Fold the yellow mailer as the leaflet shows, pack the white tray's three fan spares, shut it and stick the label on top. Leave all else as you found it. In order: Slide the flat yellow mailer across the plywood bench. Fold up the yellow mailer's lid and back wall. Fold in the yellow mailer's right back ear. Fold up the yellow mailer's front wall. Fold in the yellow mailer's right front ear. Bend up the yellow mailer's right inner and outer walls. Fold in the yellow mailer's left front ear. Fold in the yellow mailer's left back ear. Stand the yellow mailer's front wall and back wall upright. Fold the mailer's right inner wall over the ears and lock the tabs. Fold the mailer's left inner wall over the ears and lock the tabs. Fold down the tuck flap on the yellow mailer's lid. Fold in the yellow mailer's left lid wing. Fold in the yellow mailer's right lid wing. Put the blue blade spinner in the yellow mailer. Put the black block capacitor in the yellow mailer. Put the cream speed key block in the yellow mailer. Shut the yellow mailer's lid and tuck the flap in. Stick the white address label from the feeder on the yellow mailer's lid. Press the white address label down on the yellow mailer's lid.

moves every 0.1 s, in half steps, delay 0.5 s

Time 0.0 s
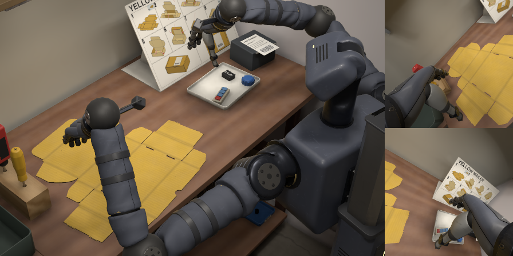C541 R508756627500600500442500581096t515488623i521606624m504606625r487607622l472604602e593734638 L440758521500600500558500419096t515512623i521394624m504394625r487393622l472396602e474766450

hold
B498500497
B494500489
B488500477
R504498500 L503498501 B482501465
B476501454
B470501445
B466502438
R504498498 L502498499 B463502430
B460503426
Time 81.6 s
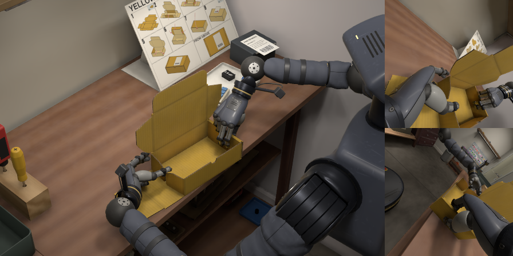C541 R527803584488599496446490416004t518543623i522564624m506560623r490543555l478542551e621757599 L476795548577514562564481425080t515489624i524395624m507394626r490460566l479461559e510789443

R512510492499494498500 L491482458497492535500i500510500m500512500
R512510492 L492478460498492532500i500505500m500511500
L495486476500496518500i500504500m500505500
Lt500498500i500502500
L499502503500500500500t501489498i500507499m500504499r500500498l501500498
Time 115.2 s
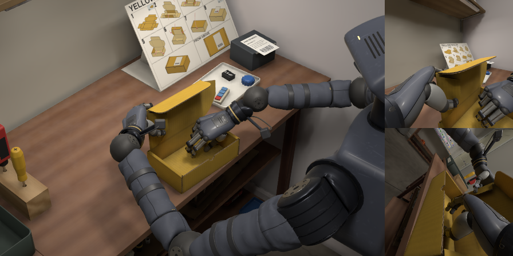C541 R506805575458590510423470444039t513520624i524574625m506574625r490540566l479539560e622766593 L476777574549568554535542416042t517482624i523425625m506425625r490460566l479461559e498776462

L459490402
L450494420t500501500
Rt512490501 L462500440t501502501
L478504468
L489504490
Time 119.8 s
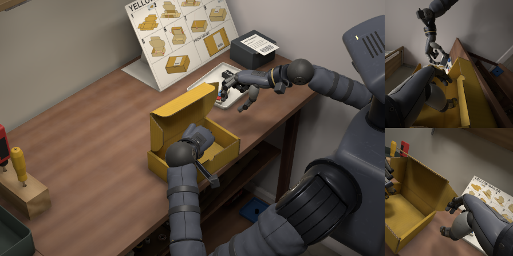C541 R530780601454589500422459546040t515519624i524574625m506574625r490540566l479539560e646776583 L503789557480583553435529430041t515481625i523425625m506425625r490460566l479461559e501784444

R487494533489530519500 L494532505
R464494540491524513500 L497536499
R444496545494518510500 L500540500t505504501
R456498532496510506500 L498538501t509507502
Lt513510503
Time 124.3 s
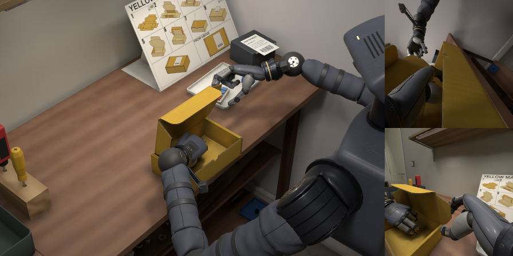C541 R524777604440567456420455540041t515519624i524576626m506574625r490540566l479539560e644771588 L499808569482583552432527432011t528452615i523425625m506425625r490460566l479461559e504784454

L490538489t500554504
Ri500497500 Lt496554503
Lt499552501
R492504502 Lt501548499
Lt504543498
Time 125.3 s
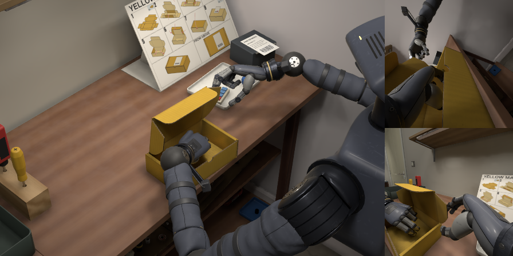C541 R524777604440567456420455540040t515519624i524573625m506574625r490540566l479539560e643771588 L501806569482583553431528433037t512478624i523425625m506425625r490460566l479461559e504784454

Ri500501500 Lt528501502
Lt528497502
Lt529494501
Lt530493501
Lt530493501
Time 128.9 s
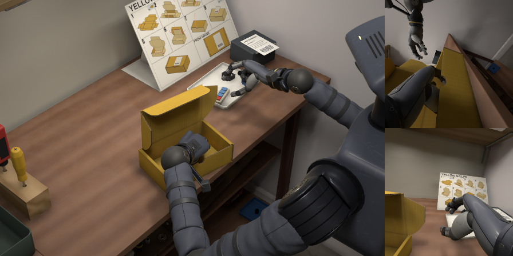C541 R528776616430571511466454582040t515519624i524574625m506574625r490540566l479539560e640789569 L500806570480583552431526433054t501495623i523425625m506425625r490460566l479461559e504784454

Lt528490502
Lt528490501
R496508506 Lt529489501
R497508508500502500500 Lt530488501
L510534502t529490501
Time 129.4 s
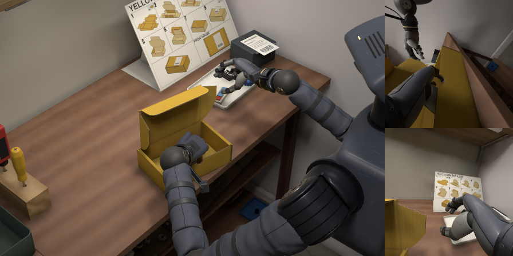C541 R523775618433572518472454584040t515519624i524574625m506574625r490540566l479539560e628792565 L498807569478583551431524432054t499495621i523425625m506425625r490460566l479461559e504784454

R495504503 L506536499t528492501
Lt526496501
Lt524501501
Lt522507502
Lt520512503
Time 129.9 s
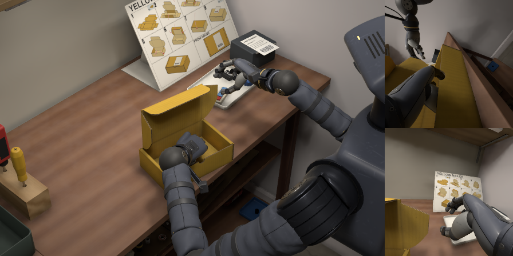C541 R523776619433572519473453584040t515519624i524574625m506574625r490540566l479539560e627792565 L498807569478583552431524432041t507481622i523425625m506425625r490460566l479461559e504784453

Lt519516503
Lt518520504
Lt517524504
R493496503498502496500 Lt517526504
R483480502497506493500 L503538496t517529504
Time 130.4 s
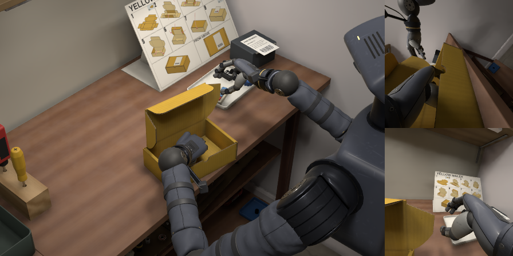C541 R522776618433572519473453584040t515519624i524574625m506574625r490540566l479539560e627793564 L499807569480583552431527432024t517464620i523425625m506425625r490460566l479461559e504784454

R479476499497508493500 Lt517531503
Lt516532503
Lt515534502
Lt515536502
R495504504 Lt514538502
Lt514538501
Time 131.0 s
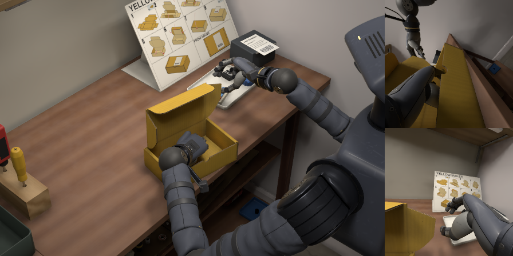C541 R521774618435574519474455585040t515519624i524574625m506574625r490540566l479539560e624792565 L499806570481583553431527433026t518467621i523425625m506425625r490460566l479461559e504784454

Lt514539500
R490504503 Lt514540500
Lt514540499
Lt515540499
Lt515540498
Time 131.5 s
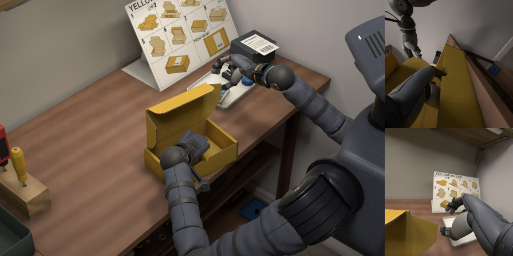C541 R521772618437575520475456586040t515519624i524574625m506574625r490540566l479539560e621792566 L500806570481583553431528433030t517471622i523425625m506425625r490460566l479461559e504784454

hold
Lt516540498
Lt518538498
Lt517537498
Lt516536498
R490506489 Lt515535499
R486510471 Lt513534499
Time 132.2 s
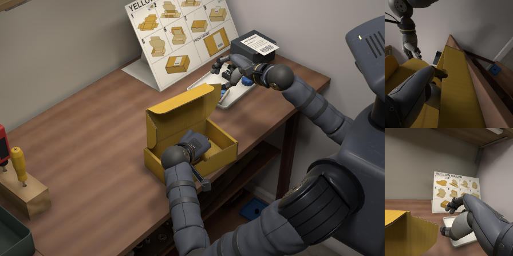C541 R520772618436575520475456586040t515519624i524574625m506574625r490540566l479539560e620792566 L501806570482583553431528433034t516474623i523425625m506425625r490460566l479461559e504784454

R490512456 Lt511533500
R500512453 Lt510533500
R502510453498496501500 Lt510529500
R495508453498492501500e515508486
R486506458498482501500 Lt511523500
R477506467496472502500t503497501
R473508475496464502500t504497501 Lt509521501
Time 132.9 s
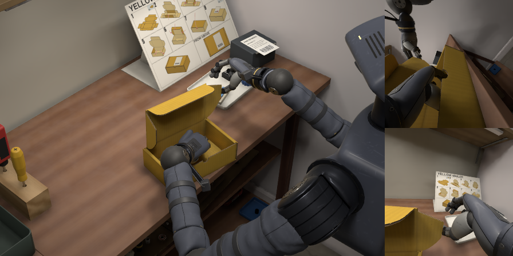C541 R519772613437575520475456586039t514520624i524574625m506574625r490540566l479539560e620793562 L500806570481583553431527433035t515475623i523425625m506425625r490460566l479461559e504784454

R471508485495462504500 Lt508520501
R471508490495462504500t504498500 Lt509519501
R470508492495464504500 Lt508518501
R466508494495464504500 Lt507517501
R464510495495462504500 Lt506515502
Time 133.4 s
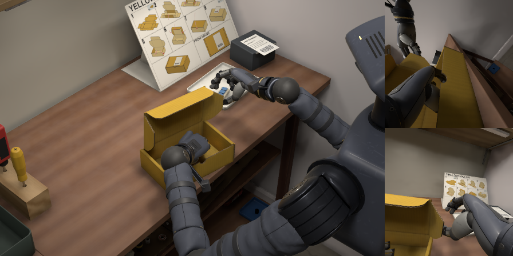C541 R519773600433574511465456583039t513520624i524574625m506574625r490540566l479539560e625794561 L500806569481583552431526433039t510480622i523425625m506425625r490460566l479461559e504784454

R462508496495462504500t503500500 Lt508513502
R461508497495464503500t503501500 Lt510511502
R457508503496470502500 Lt512509503
R450510511497478504500t501502500 Lt512507503
R447510519499486503500 Lt513505503
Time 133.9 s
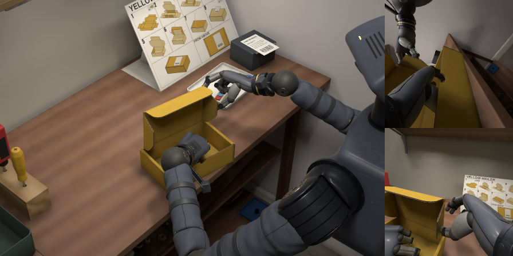C541 R512774595431571486441456567041t515518624i524574625m506574625r490540566l479539560e631787574 L500807569480583552431526432039t507480620i523425625m506425625r490460566l479461559e504784454

R449510527498494501500t499503500 Lt514504503
R463508525t498503500 Lt514505504
Rt498504500 Lt514505505
R521504497500502500500t497504500 Lt515505505
R566500479500504500500t497504500
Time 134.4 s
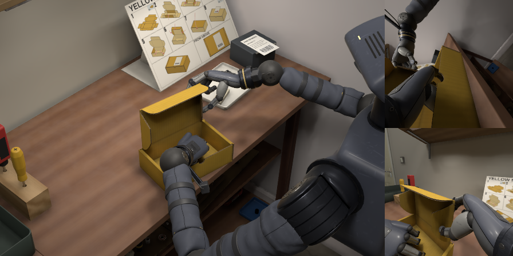C541 R503775595437569464425456548042t518517624i524574625m506574625r490540566l479539560e627775587 L499808569480583552431526432040t504480619i523425625m506425625r490460566l479461559e504784454

R595496490t497503500 Lt516508504
R602492517 Lt517510504
R590494534t500499500 Lt517511504
R571500532t501498500 Lt518511504
R543502519 Lt519512504
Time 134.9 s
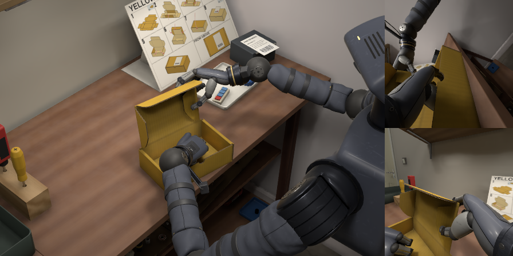C541 R498775597438568462423456547040t517519625i524574625m506574625r490540566l479539560e621774588 L499807569480583552431526432035t505476621i523425625m506425625r490460566l479461559e504784453

R516504510499500498500 Lt520512503
Lt521513503
Lt521514503
hold
Lt521515502
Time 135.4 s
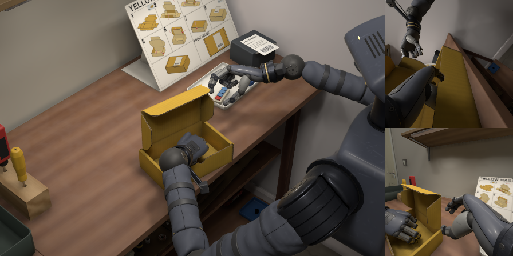C541 R522773600437568463424455548038t514520625i524574625m506574625r490540566l479539560e646769589 L499807569480583552431526432035t505475622i523425625m506425625r490460566l479461559e504784453

Lt522516502
R498504505 Lt523516502
Lt523517502
Lt524517501
R496504502 Lt524518501
Lt525518501
R497504508502498499500t500495500i500505500m500505501 L502528490t525523500i500496500m500496500
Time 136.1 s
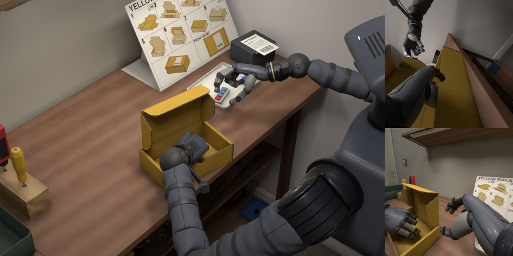C541 R525774601437568463424456548039t515520625i524574625m506574625r490540566l479539560e649768589 L499807569480583553431526433036t506476623i523425625m506425625r490460566l479461559e504784454

R504508527510494493500t500492500i500508500m500508501 L516496472t526524500i500495500m500495500
R509514547516488488500 L527460454t527525500
R514514553521486488500 L530434443496496491500e492500461
R516512552523486487500 L523420447496492491500t504503499e490496469
R519512553523486487500 L501434451489484490500t490489501
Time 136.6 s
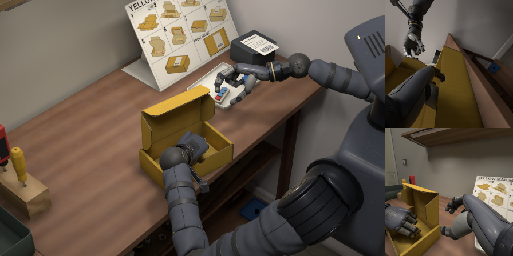C541 R525774601437568463424456548040t515519625i524574625m506574625r490540566l479539560e649768589 L499807570480583553431526433037t507477623i523425625m506425625r490460566l479461559e504784454

R517514554523486487500 L476460456482476486500t488486501
R514516553522486485500 L462478463480472485500t487488501
R514516553522486485500 L458488467480470485500t491494500
R516516552523486487500 L457490470481472485500
R516514552523488487500 L455492466481472485500t498499500
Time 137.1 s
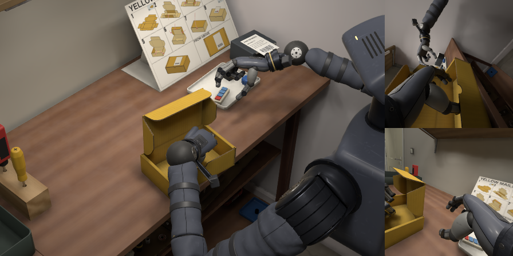C541 R528777614448580469415458532055t515512625i524582625m506582626r490540566l479539560e646765592 L505792558482586548435526429064t531500623i523421625m506421625r490460566l479461559e502784446

R516514552520488486500 L445492460480472485500
R515516550522486485500 L434492454480474487500
R515516550523486487500 L420496450487484491500
R516516552523486487500 L412496447493490495500
R518516551523486487500 L410492448496490497500
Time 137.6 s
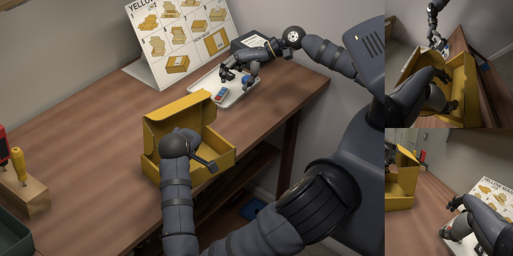C541 R534782628463591481407464512055t515512625i524582625m506582626r490540566l479539560e641761596 L495788548485595528459520411051t515486624i523421625m506420625r490460566l479461559e498780443

R518514551523486487500 L416486454496486497500
R518516551522486485500 L431476473495478494500
R516516552522486485500 L449466491491470491500
R516516552521488488500 L464462504490466489500
R516516552521488488500 L470462508490466489500
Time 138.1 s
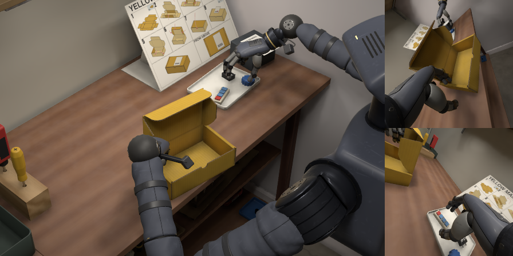C541 R539786643476597495403476494055t515512625i524582625m506582626r490540566l479539560e633757599 L475786534490599514476511403050t515486625i523421625m506420625r490460566l479461559e492774438

R517516549522486485500 L475462508491466491500
R515514546521486488500 L477466507491468491500
R509508527514492493500 L487480504495480494500
hold
hold
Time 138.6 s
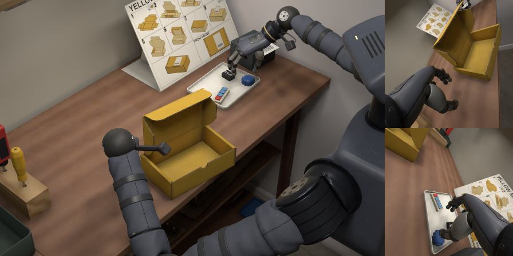C541 R544790658488598512403490478055t515512625i524582625m506582626r490540566l479539560e625751601 L460778530496600506501506400050t515486625i523421625m506420625r490460566l479461559e487768437

L500498500
R500500500
L500500500
L502498499
L503496496
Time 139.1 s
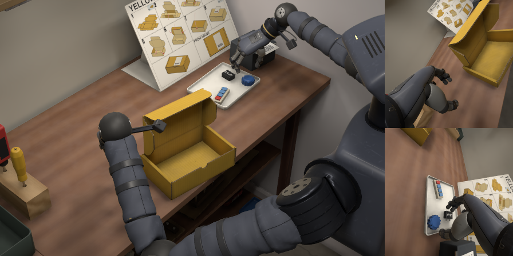C541 R546793666493597523405501470055t515512625i524582625m506582626r490540566l479539560e619748602 L456773531501600500519500402050t515486625i523421625m506420625r490460566l479461559e484764443

hold
hold
hold
R501528502
R503554501500498500500
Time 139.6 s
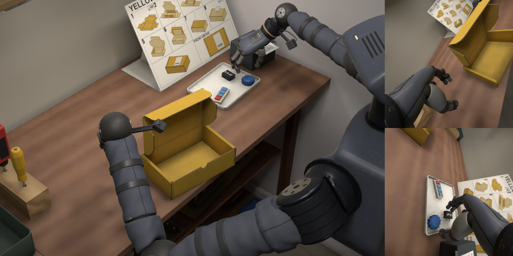C541 R547793666493597523405501470055t515512625i524582625m506582626r490540566l479539560e619748602 L456773531501600500519500402050t515486625i523421625m506420625r490460566l479461559e484764443

R502556499
R501540502
R500530500
R501526497
R502518499
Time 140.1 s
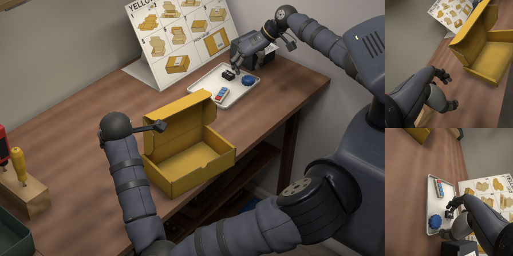C541 R547797666493597523405501470055t515512625i524582625m506582626r490540566l479539560e618748602 L456772530501600500519500402050t515486625i523421625m506420625r490460566l479461559e484764443

hold
R501504502499500498500 L500500500
hold
hold
Rt500506499i500496500m500495499
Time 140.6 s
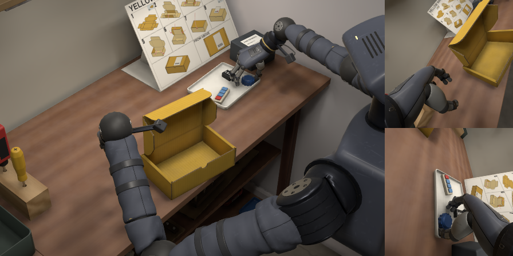C541 R547806665493597523405500469054t515512625i524582625m506582626r490540566l479539560e616751601 L456772530501600500519500402050t515486625i523421625m506420625r490460566l479461559e484764443

Rt500514500i500488500m500487500
hold
Rt500511500i500488500m500488500
Rt500502499i500501500m500497499
Rt501510497i500499499m500495497r500500498l500500498
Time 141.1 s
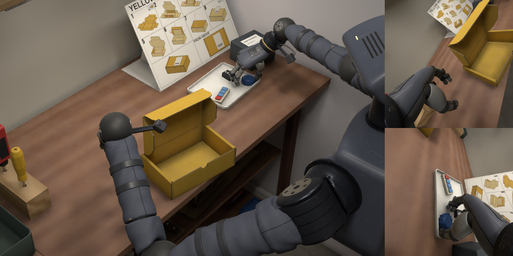C541 R547806665493597523405500469054t515512625i524582625m506582626r490540566l479539560e615751601 L456772530501600500519500402050t515486625i523421625m506420625r490460566l479461559e484764443

Rt501519495i499496499m500492496r500500497
Rt501520495i499494499m500490496r500500497l501500497
Rt501519495i499492498m500488496r500500497
Rm500487496r500500497l501501498
Rr500500497l500500498
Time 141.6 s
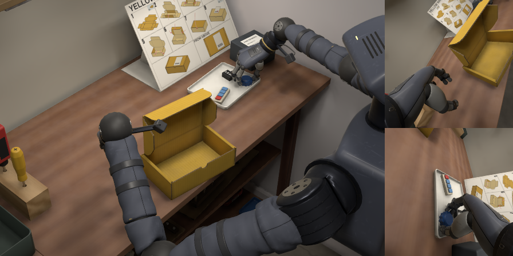C541 R547806666493597523405500469036t515521625i524572625m506572626r490540566l479539559e615751601 L456772530501600500519500402050t515486625i523421625m506420625r490460566l479461559e484764443

Ri500492499r500500497l500500498
hold
R503500501r500501497l500501498
R506480499500500500500
R507452497e533486508
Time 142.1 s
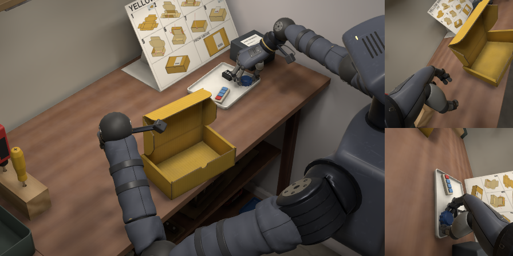C541 R547806666493597523405500469034t516523624i523572625m506572625r490540561l479540555e615751601 L456772530501600500519500402050t515486625i523421625m506420625r490460566l479461559e484764443

R505418491501500502500t500513497i499496499m500491497r500501499l500501498 Le504504505
R500402478501502502500
R499422447498506501500r499501499
R498456414495510503500t500515497r499501499
R498482394493512503500t501517496i499495499m499489497
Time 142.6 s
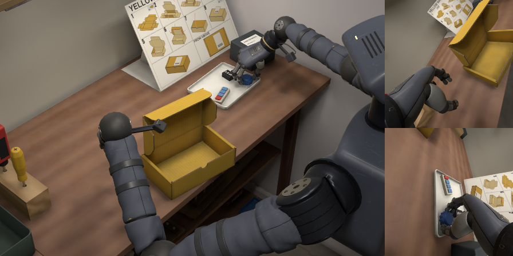C541 R547803666493597523405500469034t516523624i524571625m506572625r490541558l479541553e616751601 L456772530501600500519500402050t515486625i523421625m506420625r490460566l479461559e484764443

R497494388494514505500t501519496i499493499m499488497r500501499
R495498385494514505500t501520495
R495500385494512505500m500488496
R495500385493512503500
R497500384493514503500
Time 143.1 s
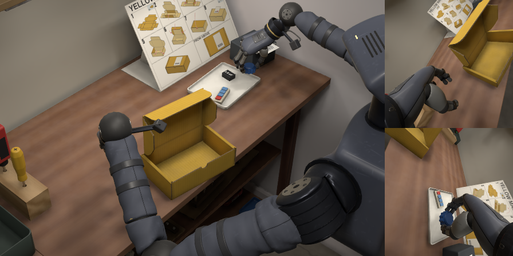C541 R547786652493597522403499474034t515523624i524572625m506572625r490542556l478542551e631749602 L456772530501600500519500402050t515486625i523421625m506420625r490460566l479461559e484764443

R497498384493514503500
R496498386494512505500
R496500386495512504500
R494500387495514503500
R480498390495512503500
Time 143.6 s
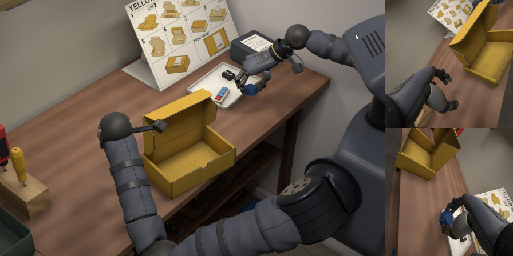C541 R546785621492598518401494487034t515523624i524571625m506572625r490543556l478542551e648752599 L456772530501600500519500402050t515486625i523421625m506420625r490460566l479461559e484764443

R462500394495508503500
R440500404
R424500417499502498500
R411502432504506494500t500517496i499494499m500489497
R403506447508510489500t500513497i500496499m500491497
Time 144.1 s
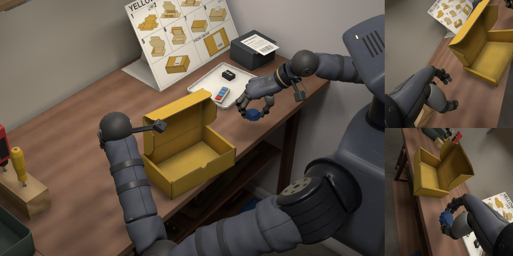C541 R545785591490598515401490500034t515523624i524571625m506572625r490543556l478542551e652755596 L456772530501600500519500402050t515486625i523421625m506420625r490460566l479461559e484764443

R406524472513512485500t500514497m500490497
R417548498515512484500
R444576514511508490500t501517496i499494499m500489497e456510479
R474594519t501519495m500488496
R494580516t501520495i499493499
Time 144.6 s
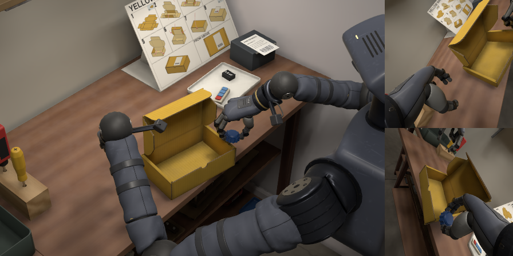C541 R526785569493598516400492505034t515523624i523572625m506572626r490543556l478542551e626769591 L456772530501600500519500402050t515486625i523421625m506420625r490460566l479461559e484764443

R502552508
R501524502t501517496i499494499m500489497
Rt500513497i499496499m500491497
Rt501515497m500490497
Rt501517496i500495499m500489497
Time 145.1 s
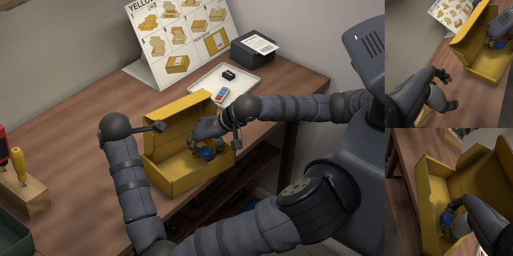C541 R511802569504597524401501512034t515523624i524571625m506572626r490543556l478542551e605773585 L456772530501600500519500402050t515486625i523421625m506420625r490460566l479461559e484764443

Rt501514497i500496499m500491497
Rt500505499i500498500m500496499
R503504501t500499500i500501500m500501500
Rt500498500i500502500m500502500
Rt500497500i500504500m500503500
Rt500496500i500505500m500504500
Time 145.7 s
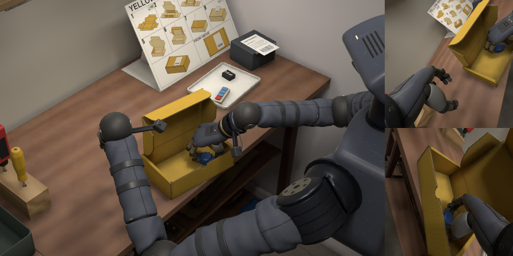C541 R510806570502597524401500512034t515523624i523571625m506572626r490543556l478542551e607775583 L456772530501600500519500402050t515486625i523421625m506420625r490460566l479461559e484764443

Rt500495500i500508501m500505500r500498503l500499501
Ri500508501m500503500r500498506l500498505
Ri500508501r500499504l500499504
R501504502499502498500i501508500r500501505l500500504
Rr500500505l501499504
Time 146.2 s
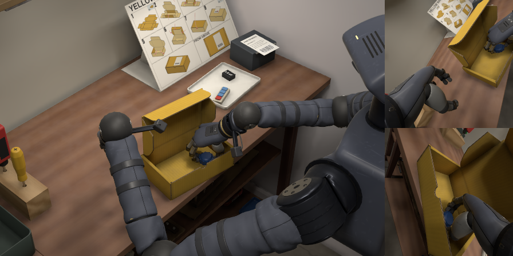C541 R510807570502597524401500512040t515519624i524573625m507575626r490543556l478542551e607775583 L456772530501600500519500402050t515486625i523421625m506420625r490460566l479461559e484764443

Ri501506500l501499504
R501498502
R505464497i501504501
R511422490i500500501
R527406482498504505500i500495500r500499501
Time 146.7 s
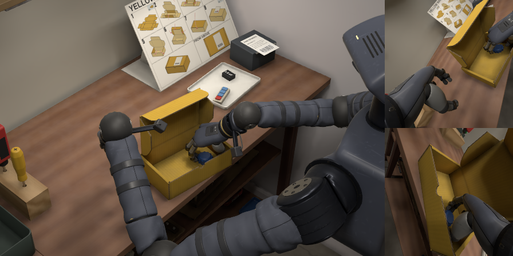C541 R511806570503597524401500512049t515515624i523580625m507579626r490541562l478540556e607775583 L456772530501600500519500402050t515486625i523421625m506420625r490460566l479461559e484764443

R544416476494512510500i500494500
R557444488489520514500
R562470504485522520500
R572488530486520518500e595504516
R582494551491516513500e614488525
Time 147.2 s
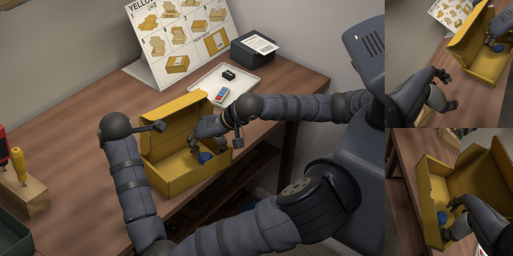C541 R512796568503597524401499513051t515515624i524584626m507579626r490541565l479539559e606773585 L456772530501600500519500402050t515486625i523421625m506420625r490460566l479461559e484764443

R584498568
R579500575498504501500
R556502588497506499500
R530506599497510499500
R507508607496514497500
